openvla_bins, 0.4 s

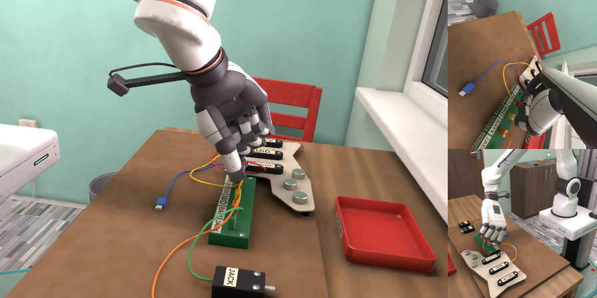R 33 49 609, 35 93 14, 15 -20 97, 0, tips 24 51 155, 26 79 156, 9 64 89, -14 60 79, -31 60 72. Base. Camera 1106, 6 -92 -40

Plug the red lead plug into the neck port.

128 130 129 129 127 126 0 128 128 128 128 128 128 128 128 128 128 128 128 128 128 128 128 128 128
